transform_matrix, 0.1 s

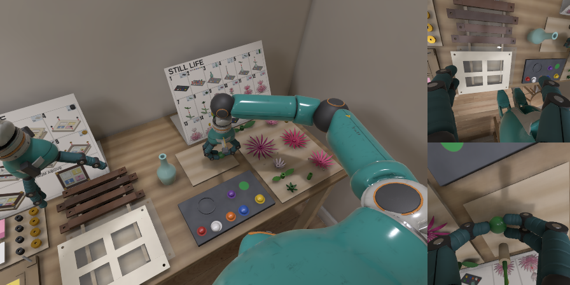R 530 -152 46, 2 0 -100, 31 95 1, 18, tips 0 -21 129, 12 14 131, -12 15 131. L 479 273 266, 2 -24 -97, 0 -97 24, 126, tips 0 75 145, 12 -74 147, -12 -74 147. Base. Camera 46 133 750, 59 -31 -75, -48 -88 -1
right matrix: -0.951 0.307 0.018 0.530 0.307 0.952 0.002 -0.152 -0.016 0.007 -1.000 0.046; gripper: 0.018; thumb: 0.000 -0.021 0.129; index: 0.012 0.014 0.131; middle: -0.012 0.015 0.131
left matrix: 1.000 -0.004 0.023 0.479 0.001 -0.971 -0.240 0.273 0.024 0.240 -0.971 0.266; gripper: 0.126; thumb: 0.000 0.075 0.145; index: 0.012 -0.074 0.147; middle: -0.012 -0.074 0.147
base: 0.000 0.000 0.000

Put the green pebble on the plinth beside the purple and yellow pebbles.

right matrix: -0.899 0.437 0.011 0.479 0.437 0.899 0.004 -0.159 -0.008 0.008 -1.000 0.049; gripper: 0.003; thumb: 0.000 -0.017 0.127; index: 0.012 0.012 0.129; middle: -0.012 0.012 0.129
left matrix: 1.000 -0.004 0.023 0.479 0.001 -0.971 -0.239 0.273 0.024 0.239 -0.971 0.265
